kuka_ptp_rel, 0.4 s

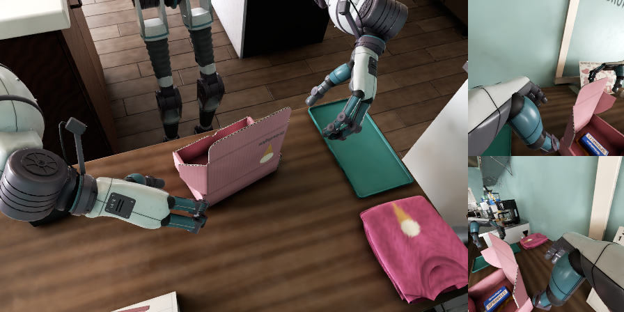R joints 70 49 -60 69 122 -59 -21, 781 -269 212, -26 58 -77, 84 52 11, 84, tips 22 6 153, 30 110 155, 5 111 155. L joints 37 30 -19 104 59 -63 28, 715 103 208, -3 -64 -76, -98 17 -11, 84, tips 21 -5 154, 30 -110 155, 6 -110 155. Torso joints 550. Base. Camera 1097 -327 835, -48 26 -84, 42 91 4

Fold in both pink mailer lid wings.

R: PTP_REL {A1 -4.90, A2 -1.30, A3 1.23, A4 0.86, A5 4.66, A6 3.77, A7 -2.71}
R: GRIP(55.9)
R: SET_thumb({thumb_x 0.1, thumb_y 13.1, thumb_z 0.0})
R: SET_index({index_x 0.0, index_y -13.6, index_z 0.0})
R: SET_middle({middle_x 0.0, middle_y -14.5, middle_z 0.0})
L: PTP_REL {A1 -1.51, A2 -3.65, A3 -0.79, A4 -5.23, A5 5.30, A6 5.61, A7 -8.19}
L: GRIP(57.2)
L: SET_thumb({thumb_x 0.2, thumb_y -12.6, thumb_z 0.0})
L: SET_index({index_x 0.0, index_y 13.4, index_z 0.0})
L: SET_middle({middle_x 0.0, middle_y 14.7, middle_z 0.0})
